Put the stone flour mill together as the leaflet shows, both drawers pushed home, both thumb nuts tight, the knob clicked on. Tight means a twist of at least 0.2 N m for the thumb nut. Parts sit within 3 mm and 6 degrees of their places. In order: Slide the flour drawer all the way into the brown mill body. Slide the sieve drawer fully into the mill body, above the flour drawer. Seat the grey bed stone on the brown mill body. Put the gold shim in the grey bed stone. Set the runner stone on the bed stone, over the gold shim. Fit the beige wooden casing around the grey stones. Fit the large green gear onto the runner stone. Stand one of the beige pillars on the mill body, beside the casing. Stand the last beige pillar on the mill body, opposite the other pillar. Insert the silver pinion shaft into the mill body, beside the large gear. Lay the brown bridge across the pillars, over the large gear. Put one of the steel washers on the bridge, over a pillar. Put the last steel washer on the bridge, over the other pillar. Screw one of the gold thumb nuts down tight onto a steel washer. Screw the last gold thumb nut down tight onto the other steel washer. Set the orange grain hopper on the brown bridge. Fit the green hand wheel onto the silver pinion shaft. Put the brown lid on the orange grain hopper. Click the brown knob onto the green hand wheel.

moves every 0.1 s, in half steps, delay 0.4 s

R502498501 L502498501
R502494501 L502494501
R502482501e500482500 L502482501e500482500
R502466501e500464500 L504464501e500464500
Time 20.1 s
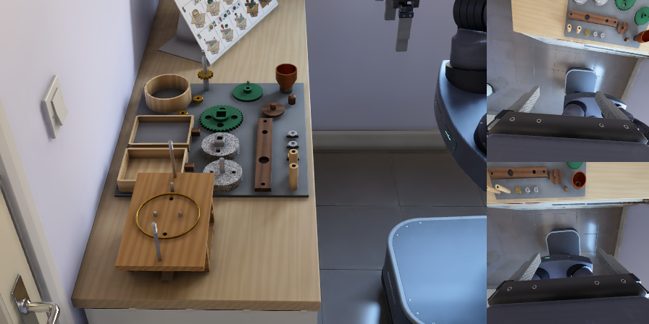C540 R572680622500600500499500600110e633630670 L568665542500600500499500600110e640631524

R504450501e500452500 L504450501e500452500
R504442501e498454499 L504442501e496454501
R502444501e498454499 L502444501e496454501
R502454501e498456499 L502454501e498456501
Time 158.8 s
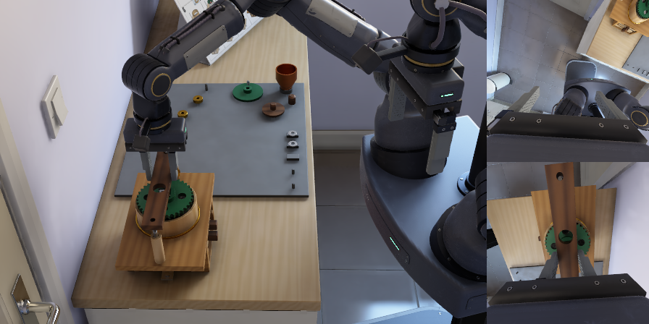C540 R452716500500600500400500504037e507644555 L553643431500600500475500597110e625614419

R504512501
R504524501
R501528502
R502522501
R502518501
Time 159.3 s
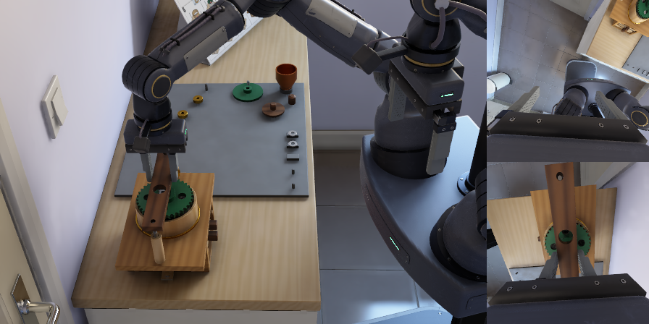C540 R452717500500600500400500504037e507644555 L553643431500600500475500597110e625614419

R502512501
R502506501
hold
hold
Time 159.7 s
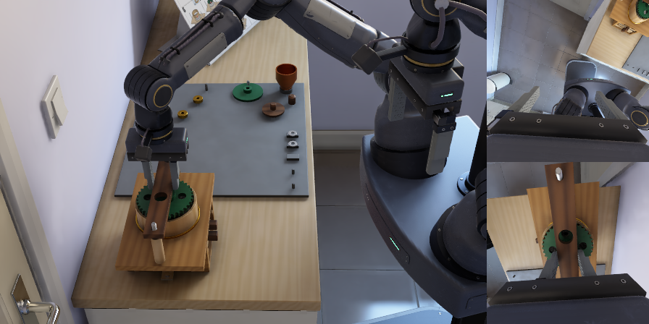C540 R453723500500600500400500504037e506646555 L553644431500600500475500597110e625614419

R502500501500500500510
R502500501500500500509
hold
hold
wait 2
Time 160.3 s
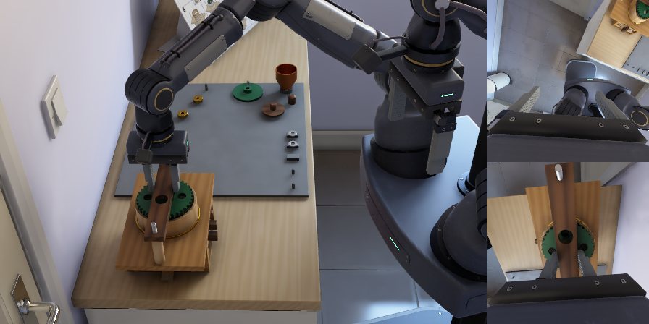C540 R453724500500600500400500504037e506646555 L553644431500600500475500597110e625614419

R501496502
R501486502
R506472502500502500500
R529458509500514500500
R557454519500528500500
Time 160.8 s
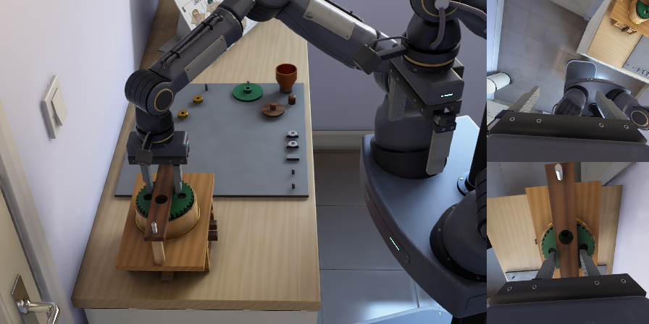C540 R453724500500600500400500504046e506646555 L553644431500600500475500597110e625614419

R584468533500540500500e551442547
R598490544500548500486
R598508555500550500500
R596516562501552498500
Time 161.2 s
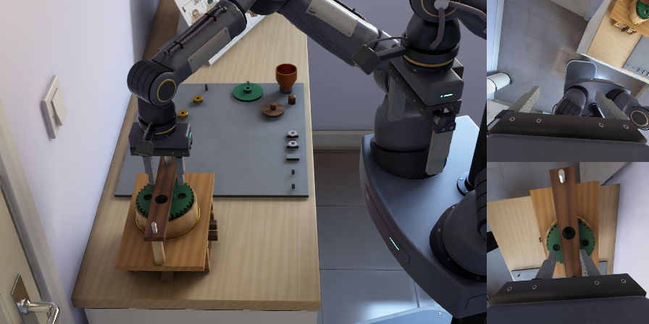C540 R454719500500600500400500508046e508643556 L553644431500600500475500597110e625614419

R591522567501552498500
R586528569501552498500
R581532577500552500500
R577534577500548500500
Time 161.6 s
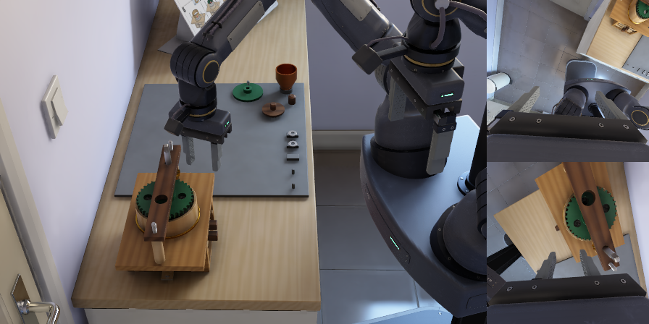C540 R472716509499600500408499538046e520631566 L553644431500600500475500597110e625614419

R570536579500544500500
R565538584501542498500
R560540587501540498500
R557542588500540500500
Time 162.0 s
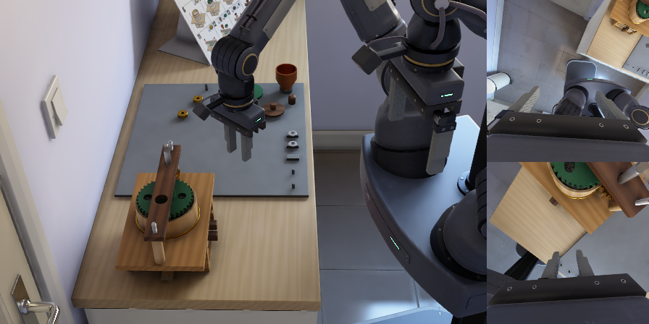C540 R490722523499600500428499569032e535622573 L553644431500600500475500597110e625614419

R553544589500540500500
R548546592500540500500
R542548590500540500500
R541552592500540500500
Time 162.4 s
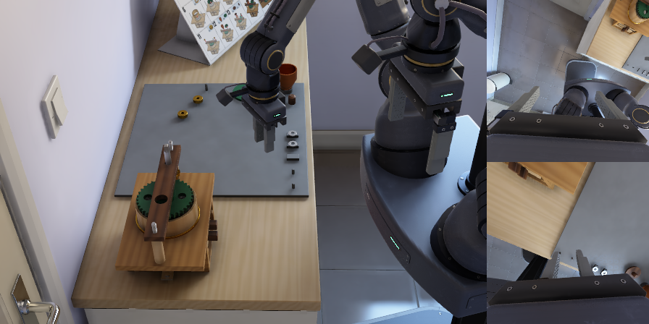C540 R503730540500600500452500588032e546617577 L553643431500600500475500597110e625614419

R537554586501538498500
R537556580501536498500e481522530
R530548561502524501500
R521536540502512501500
